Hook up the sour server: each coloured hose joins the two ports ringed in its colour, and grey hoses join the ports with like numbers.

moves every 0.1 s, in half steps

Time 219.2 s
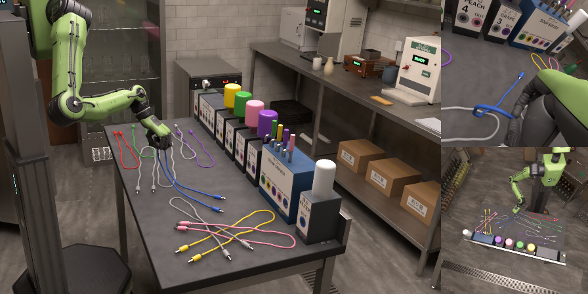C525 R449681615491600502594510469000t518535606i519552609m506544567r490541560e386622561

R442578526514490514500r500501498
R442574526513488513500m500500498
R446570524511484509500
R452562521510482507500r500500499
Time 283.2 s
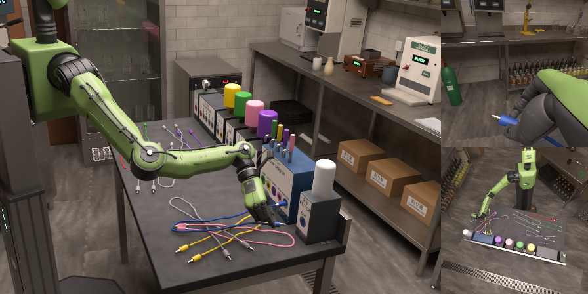C525 R546682508551584480480489403004t515533624i516559625m507545563r490544555e455643521

B523499472
R496496499 B512499486
R497496501
hold
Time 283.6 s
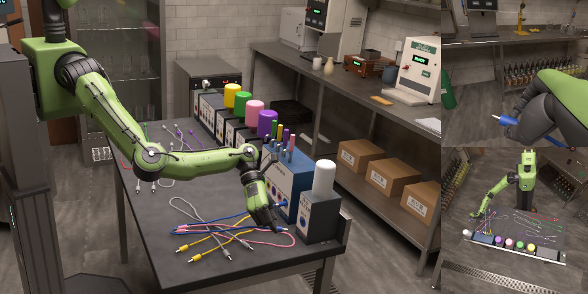C525 R547682504550584479476490403004t515533624i516559625m507545563r490544555e457643520

hold
hold
hold
hold
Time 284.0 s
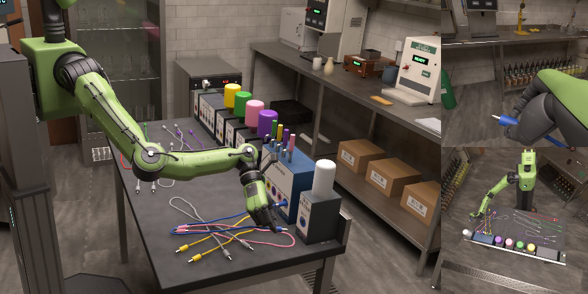C525 R547682503550584479476490403004t515533624i516559625m507545563r490544555e457643520

R499498502
hold
hold
hold
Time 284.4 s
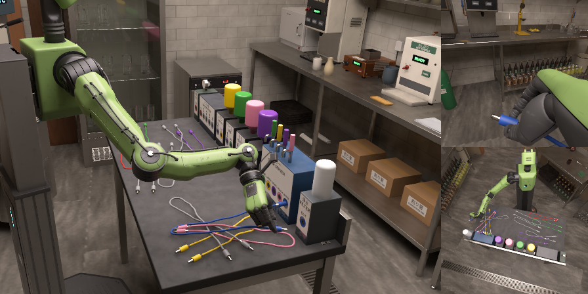C525 R547682503550584479476490403004t515533624i516559625m507545563r490544555e457643520

R504500508499492502500t501510497 B500500500
R511498517498482503500
R516498523496474507500
R520500528496468507500
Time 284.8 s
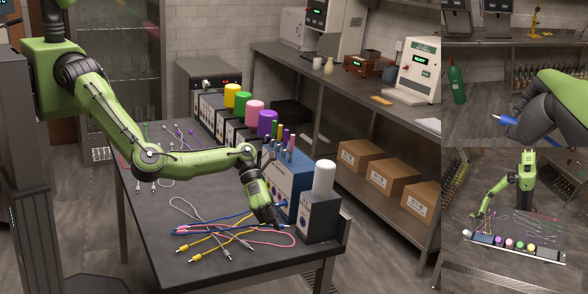C525 R549682507550585484491487401004t515534624i516560625m507545563r490544555e456643520

R521504533496466507500
R520508535496466507500
R522514536496466507500
R524520540497466508500
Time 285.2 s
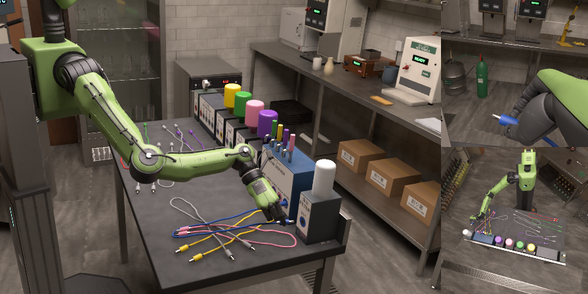C525 R554684515548587494518483403004t515534624i516560625m507545563r490544555e455644520

R527532542500470507500
R527540539503474507500
R523542534506482506500
R517536525507488504500
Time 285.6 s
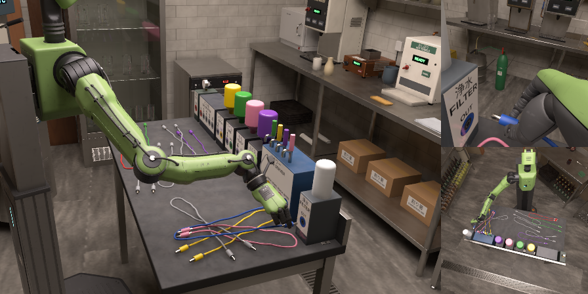C525 R559693523544590504535487407004t515534624i516560625m507545563r490544555e457648526

R509522516
hold
hold
hold
R509498504502500501500
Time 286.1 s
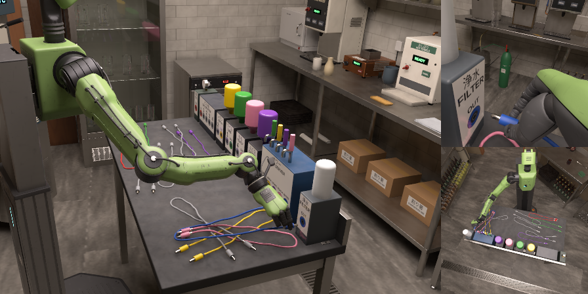C525 R560694525544590506536489407004t515534624i516560625m507545563r490544555e457649528

R519498508503500502500
R518500509504500501500
R513500506504500501500
R511498505
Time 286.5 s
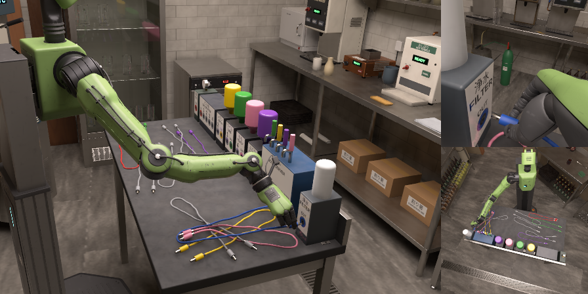C525 R563694526543590509536492407004t515534624i516560625m507545563r490544555e460648532

R511498505503500502500
R508500503
hold
hold
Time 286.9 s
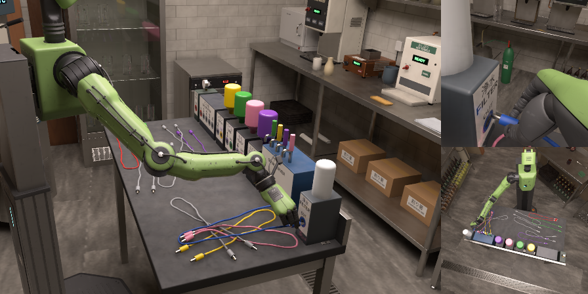C525 R565694527542590510536493407004t515534624i516560625m507545563r490544555e462647534

hold
R502500501t502512496i502489497
R506500502500498500500t502513496
R508500503t501513496i502488496
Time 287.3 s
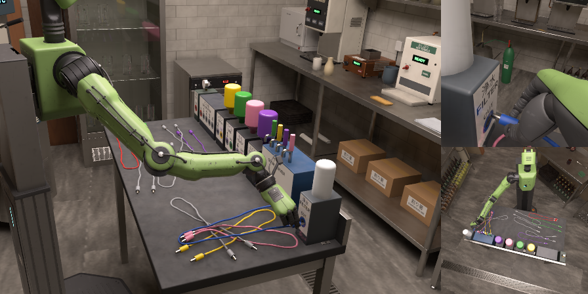C525 R565694527542590510537494407003t515534624i516560626m507545563r490544555e462647534

R507498504500498500500
R508498506t502515495i502485495
R510500507501498498500t503518493i503482493
R510500507503498499500t505521492i504479492
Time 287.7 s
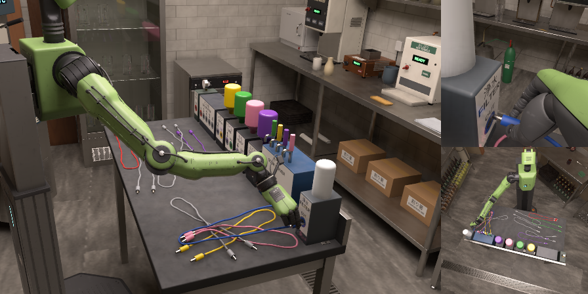C525 R566694527541590511537494407002t513535624i516560626m507545563r490544555e463647535

R510500507t506523491i504477490
R510500507t507525489i505474488
R509500508t505524490i502475487
R502500501t504517492i501482490
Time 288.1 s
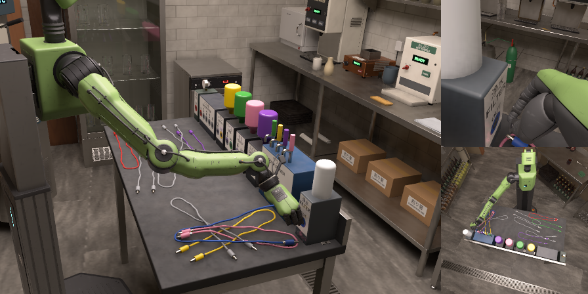C525 R568695528541590512538495408000t512544621i517551623m507545563r490544555e464646537

Rt503494504i499505503m499499512r500497511
Rt503497503i499504503
Rt503499502i499502502r500498508
Rt501503501i500497501m500500502
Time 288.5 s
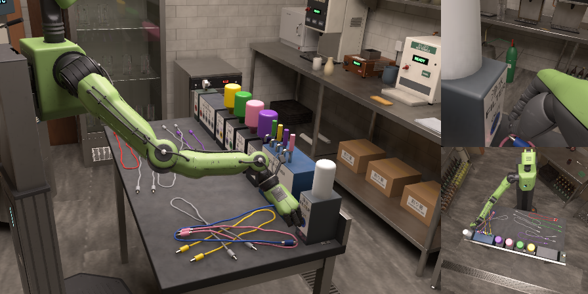C525 R568694528541590512538495408000t514540624i516555626m506544574r490540566e464646537

R497496498498500499500
R486480488495502497500t501498500i500500501
R475466483492504494500t500493500i499506500
R463456490488502492500t500490499i499509499
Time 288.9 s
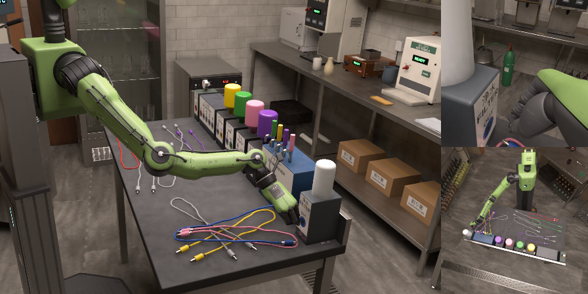C525 R565690526544590508536491407000t515539625i516554626m506544574r490540566e461647532

R454454508487498491500t500492500
R446460531487492494500
R442470555489484498500
R445486576494478501500
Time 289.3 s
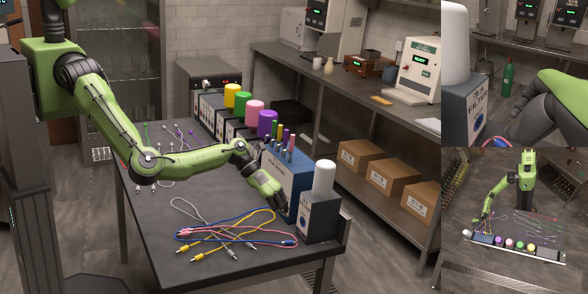C525 R554682531548588503541480411007t515531625i515562625m506544574r490540566e453647520

R449498588498474503500
R451506595500472507500
R453508596500470507500
R454508594503470507500
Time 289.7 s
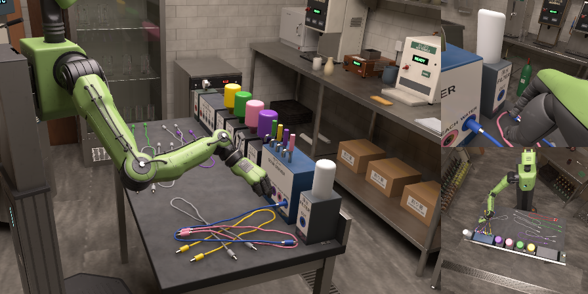C525 R544682549544589510557481420007t515531625i515562625m506544574r490540566e448651520

R454506594503470507500
R456506596503470507500
R455506597504470505500
R453506596504470505500
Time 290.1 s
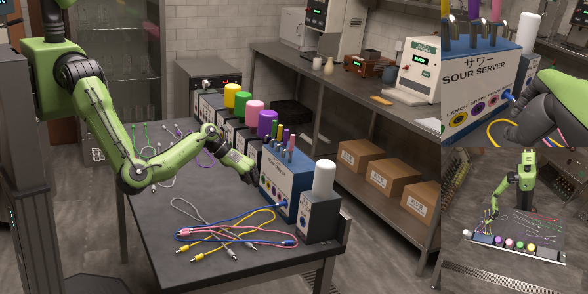C525 R533683572535591522576486437007t515531625i515562625m506544574r490540566e444659526

R453506596504468505500
R454506594504468505500
R456506596504470505500
R456506596504470505500
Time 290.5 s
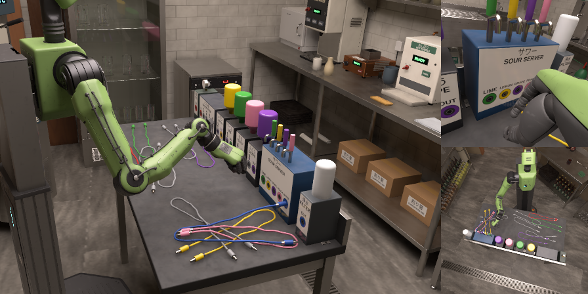C525 R523684593525591531589490456007t515531625i515562625m506544574r490540566e439668538

R455508597504470505500
R455508597504470505500
R455504597504470505500
R454502594503470502500
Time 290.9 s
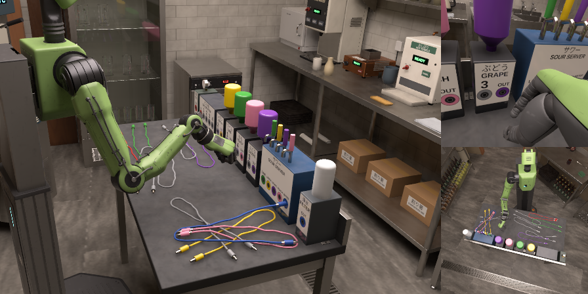C525 R513685614514591538597495477007t515531625i515562625m506544574r490540566e433675554

R458498589503472502500
R462496576503476502500
R470498559503482502500
R483498532503490499500
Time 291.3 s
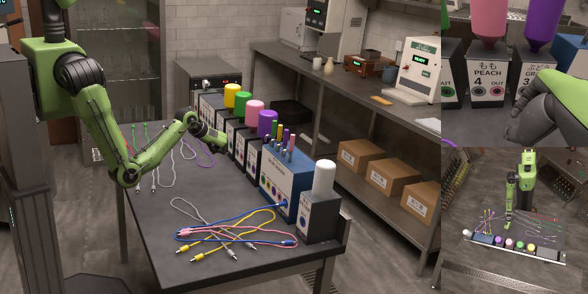C525 R505684630506591542600496495007t515531625i515562625m506544574r490540566e428677568

hold
hold
hold
R499500502
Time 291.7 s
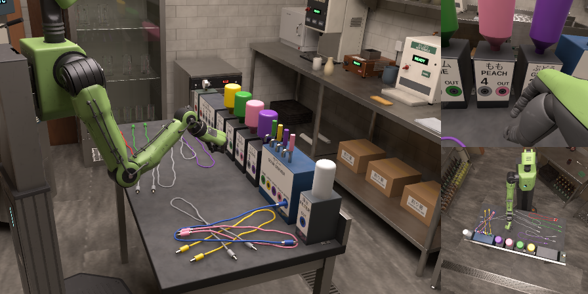C525 R504684631505590543600496497007t515531625i515562625m506544574r490540566e427678569

hold
R501502503
hold
R499500502
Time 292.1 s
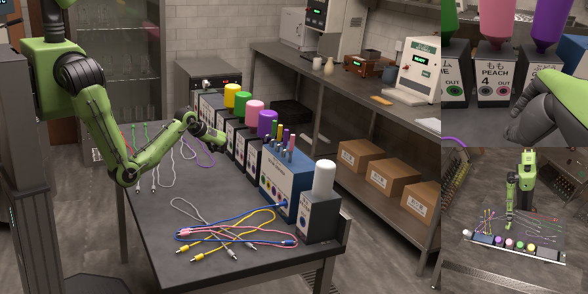C525 R504685632505590543600496497007t515531625i515562625m506544574r490540566e427678569

hold
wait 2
Rt500498500i499504501
Rt500487502i499516503
Rt500472502i499531502
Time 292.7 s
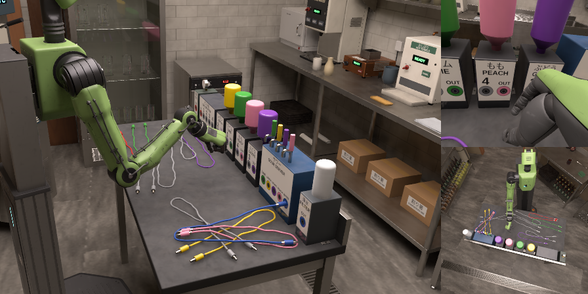C525 R504685632505590543600496497021t515523626i514574628m506544574r490540566e427678569

Rt500464499i500535498
Rt500470496i501525495
hold
hold
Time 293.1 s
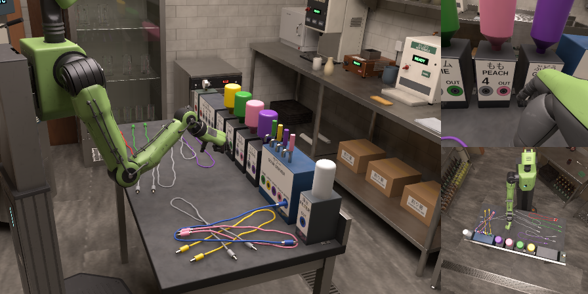C525 R504685632505590543600496497067t515490624i515600625m506544574r490540566e427678569

hold
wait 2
Rt501509501i500497500
Rt501516501i500490500
Rt500515498
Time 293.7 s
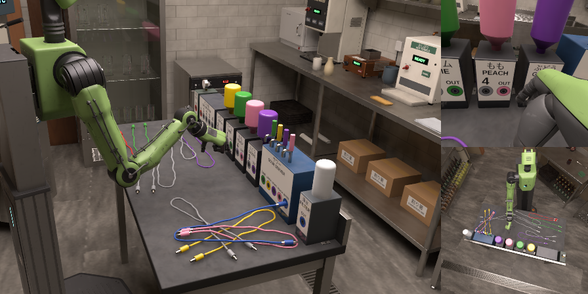C525 R504685632505590543600496497058t515496624i515595627m506544574r490540566e427678569

Rt500512493i500494498
Rt500513485i500492488
Rt501510485i501488482
Rt501511490i501490485
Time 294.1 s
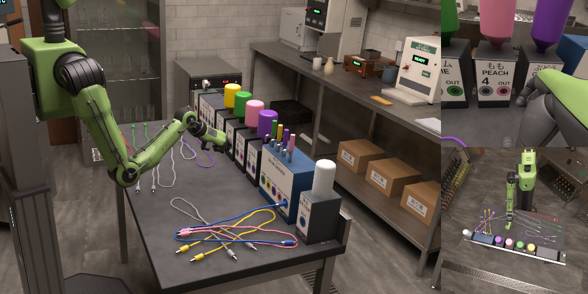C525 R504685632505590543600496497033t516514611i516580615m506544574r490540566e427678569

Rt501513496i501491493
Rt501511499i501490499
Rt501509500i501488500
Rt501505500i501495500
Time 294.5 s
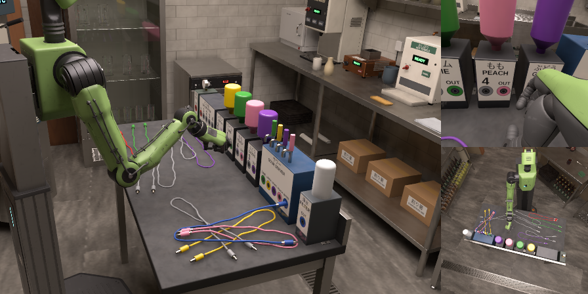C525 R504685632505590543600496497013t517527607i517568608m506544574r490540566e427678569

Ri500495500
Rt499495499i500498499
Rt499499498i501492497m500500498r500500498
Rt500501500i500499500m500500501r500500501
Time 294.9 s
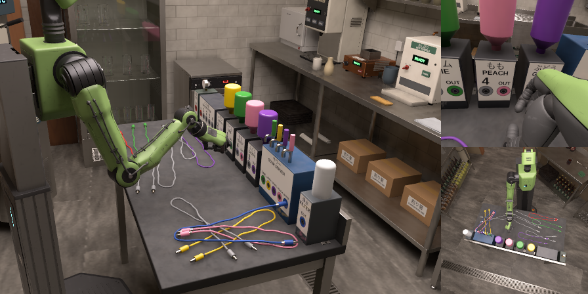C525 R504685632505590543600496497011t517527606i518563607m506543573r490540565e427678569

Rm500500501r500500501
Rt500502499i500498499m500500501r500500501
Rt500501500i500501500
hold
hold
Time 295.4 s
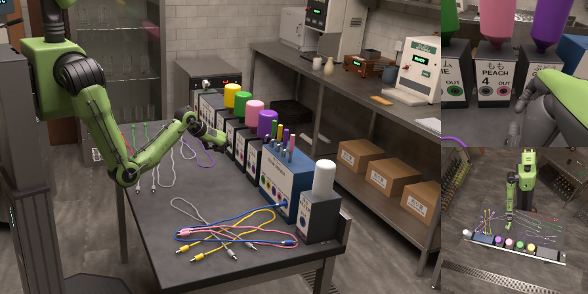C525 R504685632505590543600496497007t517531606i518562607m506543574r490540566e427678569

B497500499
B488500494
R498498499500500500500 B475500488
B462501481
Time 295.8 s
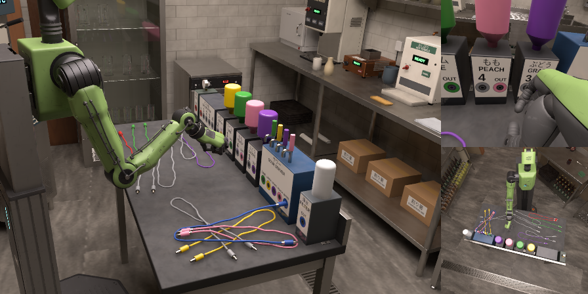C525 R502685629505590542600496496008t517531606i518563608m506543574r490540566e422678565

B452501475
R494496494 B445501472
B440502471
B438502469
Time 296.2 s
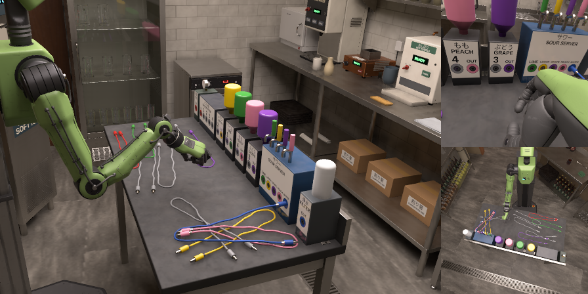C525 R484685602509590542599496487008t517531606i518563608m506543574r490540566e401678546

B440502472
B445501474
B452501477
B462501481
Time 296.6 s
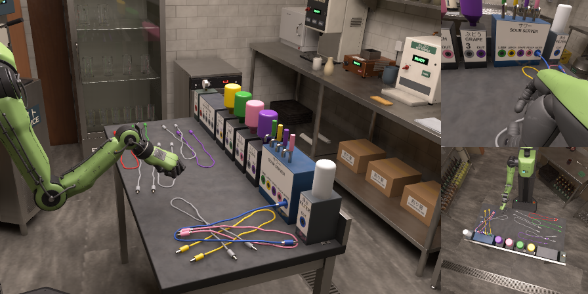C525 R463684578513590541598496479008t517531606i518563608m506543574r490540566e377678530

R504502505 B473501487
R505502503 B486500495
hold
hold
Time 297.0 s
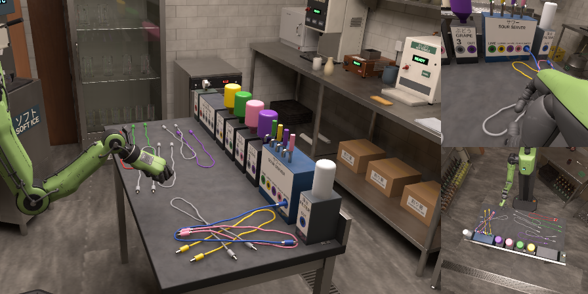C525 R457684571514590541597496477008t517531606i518563608m506543574r490540566e369678525

hold
R498500499
hold
hold
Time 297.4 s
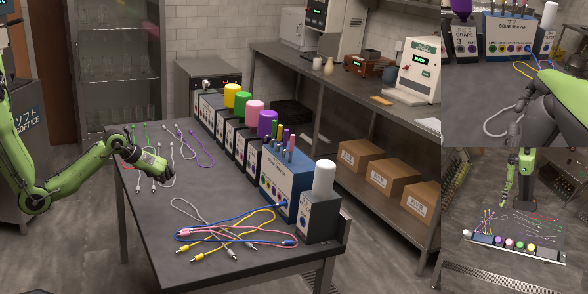C525 R457684571514590541597496477008t517531606i518563608m506543574r490540566e370678525

hold
R503504502
R508516503
R516530506
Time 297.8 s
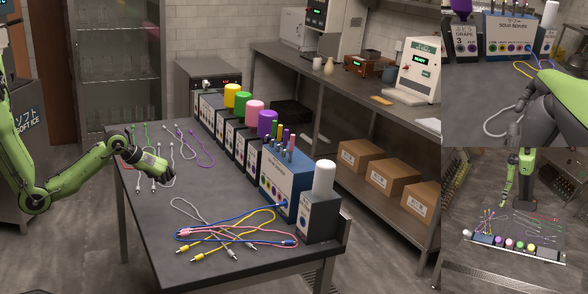C525 R458686572514590541597496477008t517531606i518563608m506543574r490540566e370678525

R517542507499500502500
R516548506
R508544503499500502500
R502536501
